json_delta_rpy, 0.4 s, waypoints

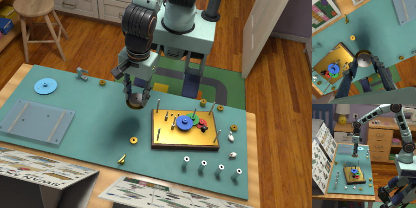R 481 -64 147, 0 0 -100, -20 -98 0, 45. Base. Camera 980 57 772, -61 -7 -79, -22 97 9

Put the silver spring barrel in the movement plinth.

{"arm": {"position": {"x": 19.9, "y": 125.4, "z": 30.8}, "rotation": {"roll": 0.0, "pitch": 0.0, "yaw": -4.8}, "grip": 0.26}, "base": {"forward": -0.1, "left": -0.1, "turn_left": 0.0}}
